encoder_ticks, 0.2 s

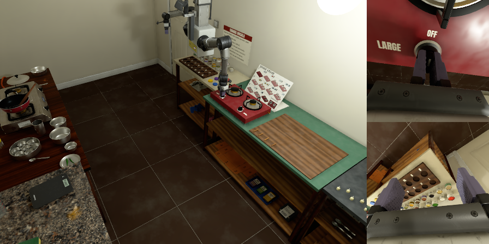R joints 69 124 -63 132 104 -88 28, 199 -530 1138, 0 0 -100, -29 -96 0, 94. L joints -7 118 -88 124 -34 -6 -45, 22 578 883, -4 -1 -100, -18 98 0, 11. Torso joints 374. Base. Camera 1073 2310 2165, -27 -73 -63, -93 36 -1
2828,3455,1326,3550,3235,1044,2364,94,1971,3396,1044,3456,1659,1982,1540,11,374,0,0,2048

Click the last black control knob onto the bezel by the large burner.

2828,3456,1326,3550,3235,1044,2363,94,1963,3386,1049,3452,1662,1976,1540,0,374,0,0,2048
